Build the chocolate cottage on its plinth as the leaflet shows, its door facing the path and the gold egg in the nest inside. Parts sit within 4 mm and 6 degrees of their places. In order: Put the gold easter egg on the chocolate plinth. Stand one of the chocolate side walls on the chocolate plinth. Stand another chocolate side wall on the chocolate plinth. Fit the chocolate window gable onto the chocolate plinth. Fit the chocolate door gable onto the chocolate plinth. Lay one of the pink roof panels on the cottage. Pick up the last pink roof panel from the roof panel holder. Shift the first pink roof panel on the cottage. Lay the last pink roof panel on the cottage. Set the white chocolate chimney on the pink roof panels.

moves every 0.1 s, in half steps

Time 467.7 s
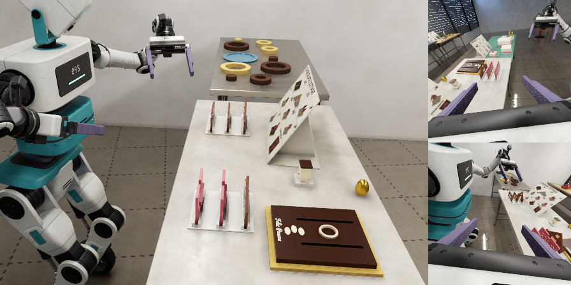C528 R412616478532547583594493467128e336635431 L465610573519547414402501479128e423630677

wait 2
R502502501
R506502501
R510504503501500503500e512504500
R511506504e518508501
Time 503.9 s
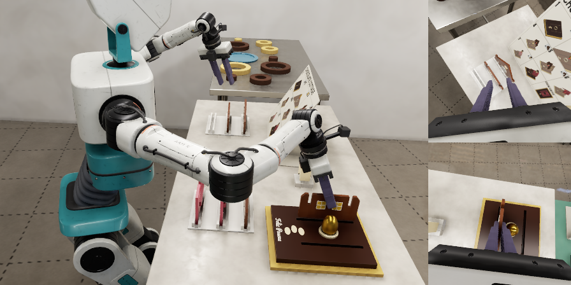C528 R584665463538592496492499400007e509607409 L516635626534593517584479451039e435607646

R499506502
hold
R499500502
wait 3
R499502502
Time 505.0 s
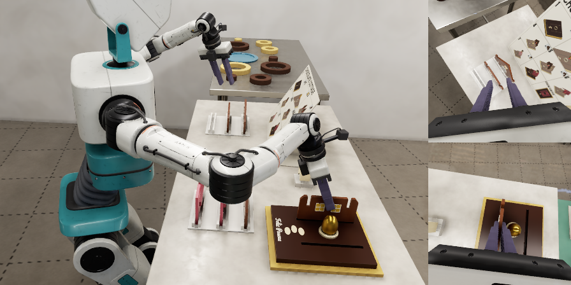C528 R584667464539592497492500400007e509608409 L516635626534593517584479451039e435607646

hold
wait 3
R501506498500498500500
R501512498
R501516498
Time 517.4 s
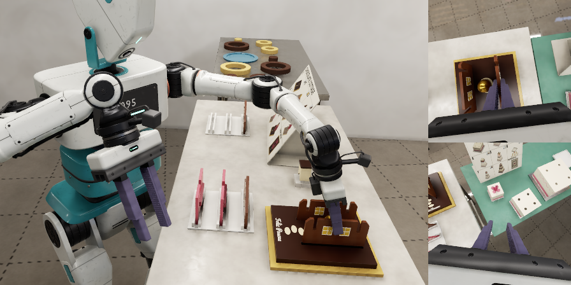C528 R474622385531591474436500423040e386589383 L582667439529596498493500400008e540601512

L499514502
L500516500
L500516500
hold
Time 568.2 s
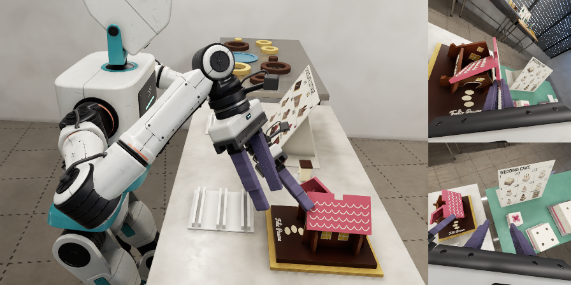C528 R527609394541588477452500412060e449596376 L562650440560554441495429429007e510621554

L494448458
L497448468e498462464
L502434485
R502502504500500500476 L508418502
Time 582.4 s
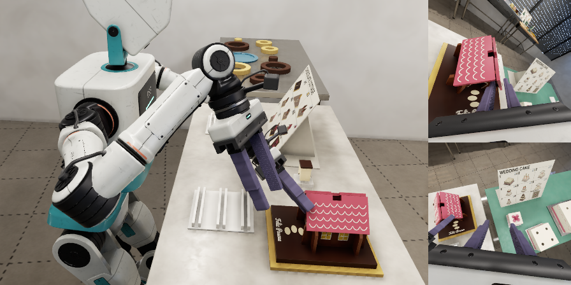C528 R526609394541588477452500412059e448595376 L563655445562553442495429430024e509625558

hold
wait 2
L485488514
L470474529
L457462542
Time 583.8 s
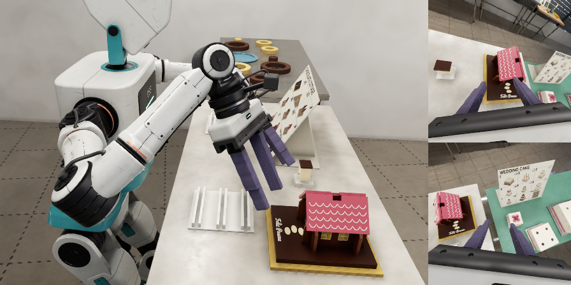C528 R526609394541588477452500412059e448595376 L555643482557571459497452412078e511609584

L534510598535504511500e496466528
L536512594535504511500
L539518594534506513500
L542524591533506514500
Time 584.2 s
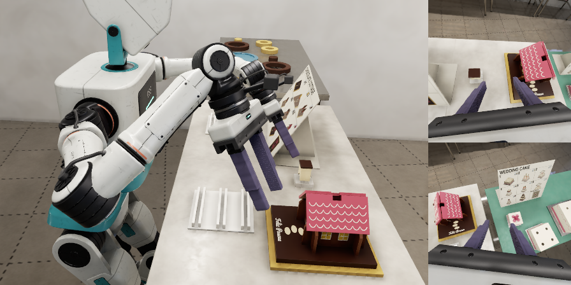C528 R526609394541588477452500412059e448595376 L563645503550584477496476403078e510603590

L545532586531506513500
L546546572528504511500
L543554554520504509500
L531550530511502504500
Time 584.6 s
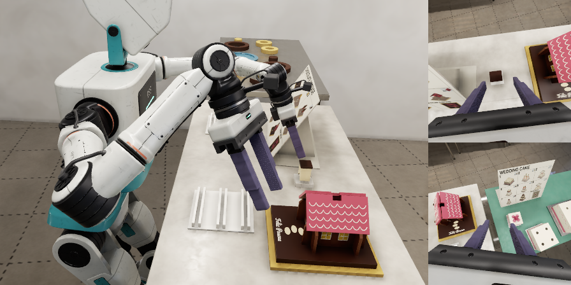C528 R526609394541588477452500412059e448595376 L573655522539592495493498400078e510604590

L520538509
L510520499
L503506499500500500500
hold
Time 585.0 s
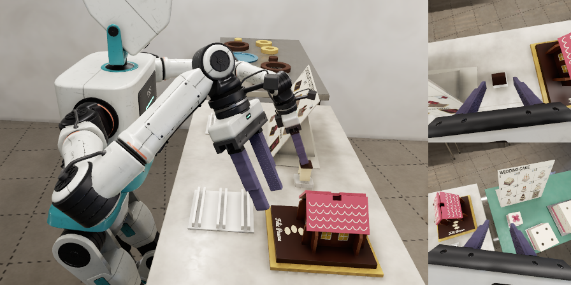C528 R526609394541588477452500412059e448595376 L576661523539592497493500400078e511606588

L500500500
hold
hold
L509516501
L516534500
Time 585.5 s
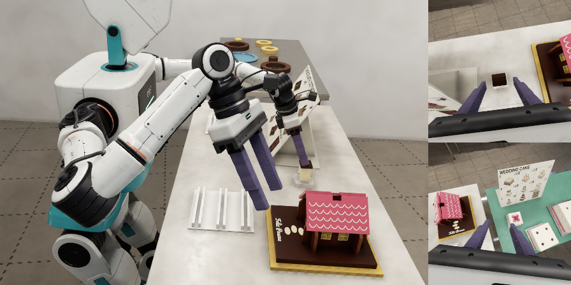C528 R526609394541588477452500412059e448595376 L577662523539592497493500400078e511606588

L516542500
L517536498499498497484
L514532499
L510526499
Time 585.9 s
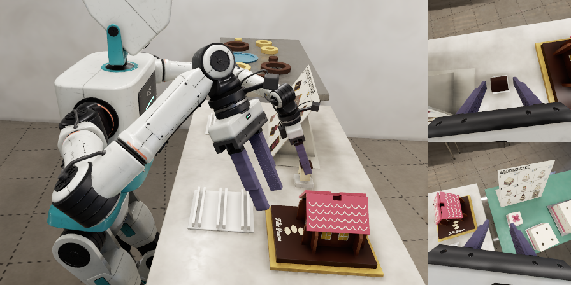C528 R526609394541588477452500412059e448595376 L581671523539592497494500400066e511610586

L506514501
hold
hold
L500500500500500500478
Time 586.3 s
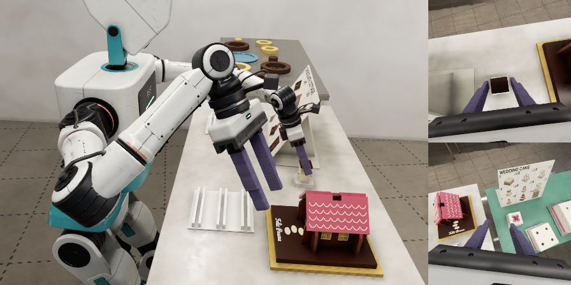C528 R526609394541588477452500412059e448595376 L581672523539592497494500400062e511611586

L500500500
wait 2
L500496500500500500494
L498482499
L500464500
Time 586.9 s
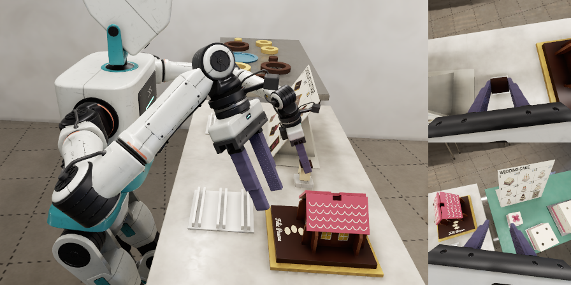C528 R526609394541588477452500412059e448595376 L581671523539592497494500400045e511610586

L500454500
L500450500
L498448499
L500446500
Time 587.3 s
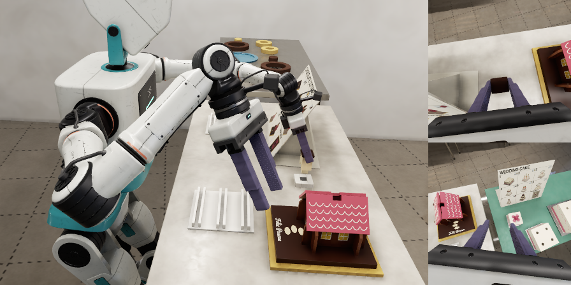C528 R526609394541588477452500412059e448595376 L581661523539592497494500400045e511605586

L500442500
L500438500
L500434500
L498430499
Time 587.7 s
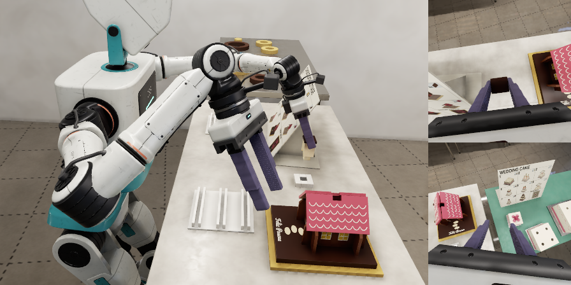C528 R526609394541588477452500412059e448595376 L581648523539592497494500400045e511599585

L500424500
L500422500
L500420500
L498422499
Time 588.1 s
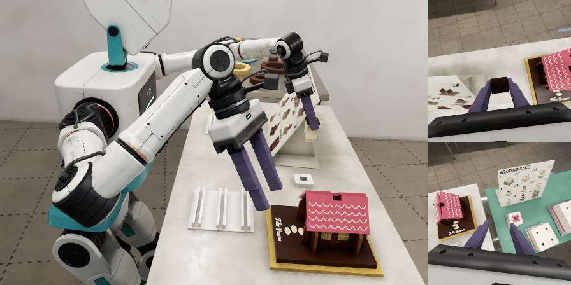C528 R526609394541588477452500412059e448595376 L581630523539592497494500400045e511590581

L500436500
L500456500
L500478500
hold
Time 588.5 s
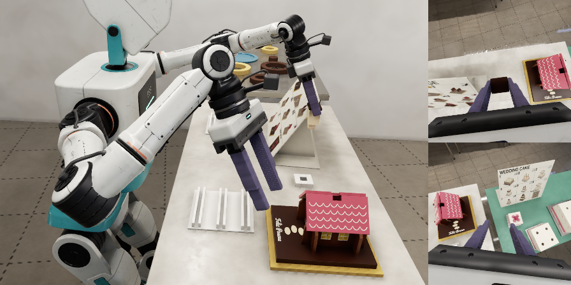C528 R526609394541588477452500412059e448595376 L581620523539592497494500400045e510585579

hold
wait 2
B500500497
B500500487
B500500472
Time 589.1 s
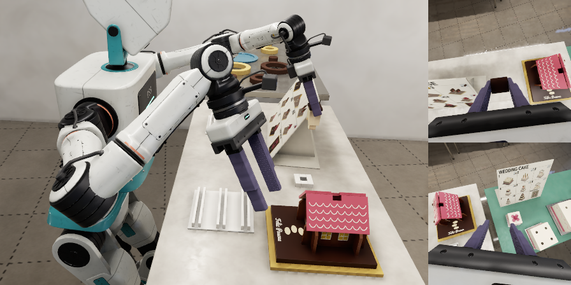C528 R526609393541588477451500413059e446595376 L581620522539592497493500400045e511585577

R498500496 L500498496 B500500457
L500498496502502501500 B500500446
R497500498 L499498497 B500500437
B500500431
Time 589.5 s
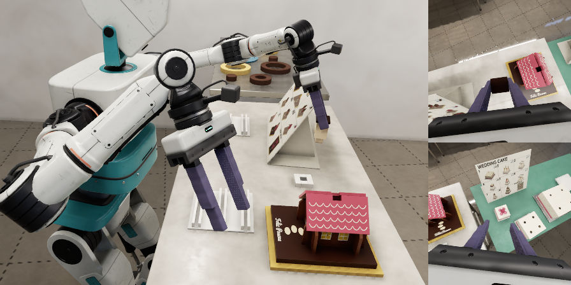C528 R505609377537588471438500422059e425595373 L581620494538592491476500403045e520585561

L499500497 B500500429
B500500429
R500500500 L498500499498500499500 B500500433
L499498502 B500500440
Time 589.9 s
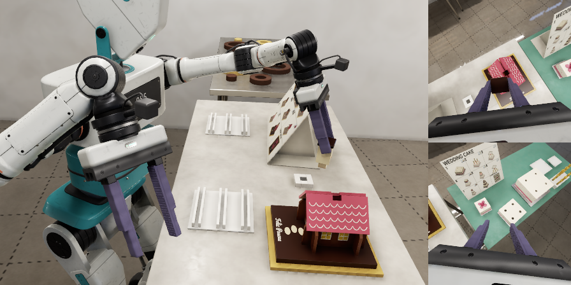C528 R474609361530588463422500437059e395595374 L573620460535592483456500410045e529585538

B500500450
R502500501 B500500462
L502500501 B500500476
R503500502 L502500504 B500500490
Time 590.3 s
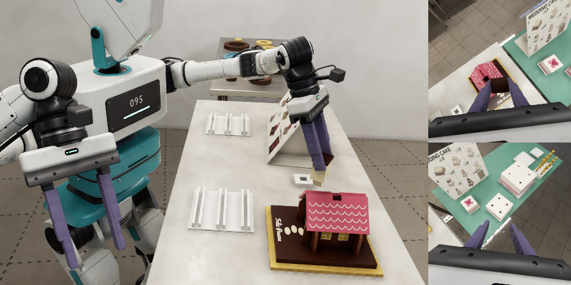C528 R455609356525588460415500447059e379595378 L566619441533592479445500416045e531585525

R503500502
hold
hold
hold
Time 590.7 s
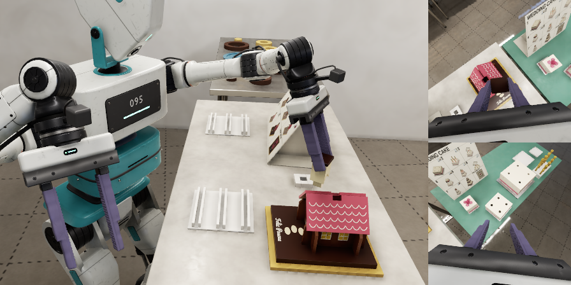C528 R456609356525588460415500447059e379595378 L566619442533592478445500416045e532585525

hold
hold
L516500509500494500500
L531502518500486500500
L538500522501478503500
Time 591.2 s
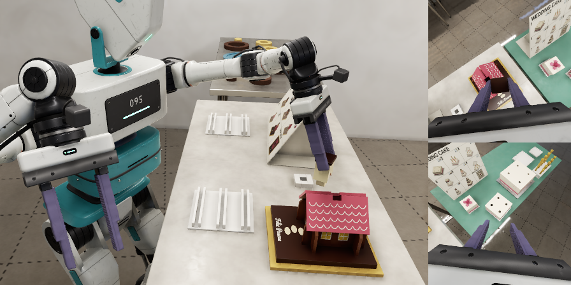C528 R455609356525588460415500447059e379595378 L568620443533592479448500415045e532585525

L538498522501472503500
L535496520500468500500
L532498521501466498500
L530504520501466498500
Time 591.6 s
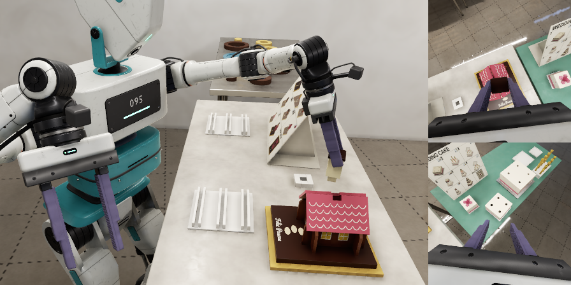C528 R456609356525588460415500447059e379595378 L577619448536592488471499404045e530583522

L528510516501468498500
L523522513499474497500
L517532510499480497500
L510538506500488500500
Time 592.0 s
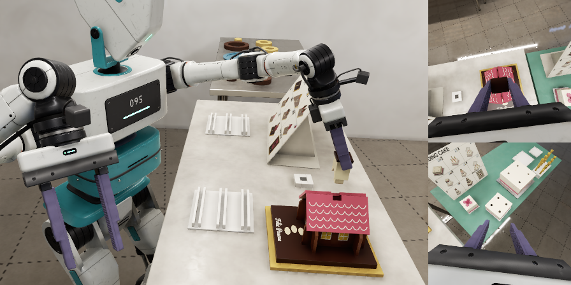C528 R456609356525588460415500447059e379595378 L582624451539592496491499400045e529585520

L503534502500496500500
L500520500
hold
hold
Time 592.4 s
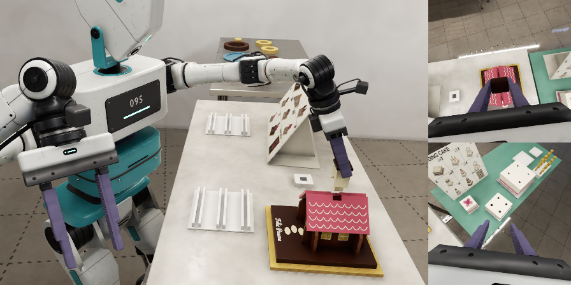C528 R456609356525588460415500447059e379595378 L583629451539592497492500400045e530588521

hold
hold
L499504502
L498510503500498500500
L500518504
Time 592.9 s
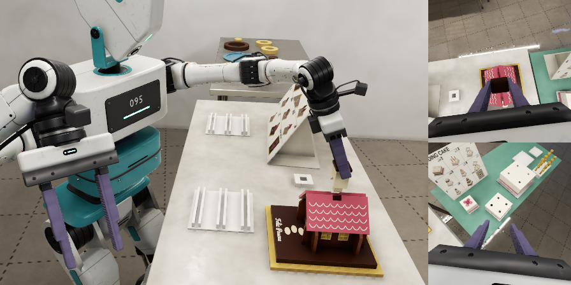C528 R456609356525588460415500447059e379595378 L582630452539592497493499400045e531588522

L499520502
L500524500
L500526500
L500534500
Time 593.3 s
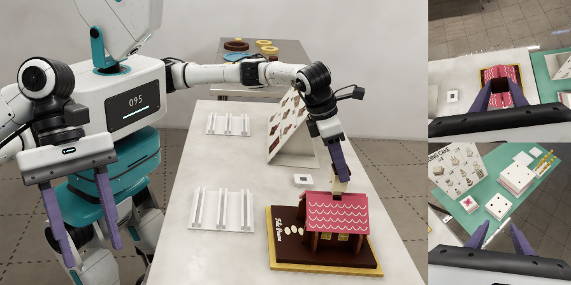C528 R455609356525588460415500447059e379595378 L582632452540592496493499400045e532590523

L500544500
L501550498
L501550498
L501544498
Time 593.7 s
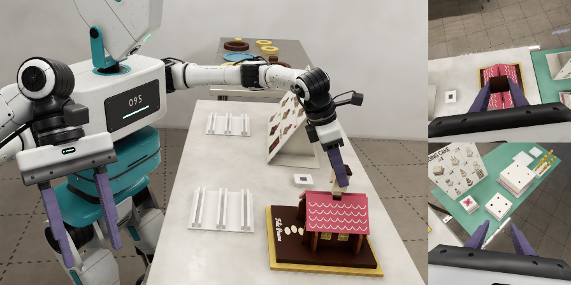C528 R455609356525588460415500447059e379595378 L582636452540592496493499400046e533592524

L499536497
hold
hold
L502526501503500502500
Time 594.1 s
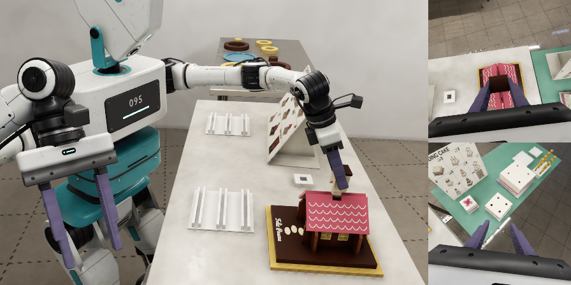C528 R455609356525588460415500447059e379595378 L582638452540592496493499400046e533593524

R506502501 L502524501
R524512511 L502516501
R544522523502498501500 L502508501501500503500
R564532537506496501500 L502502501499502502500
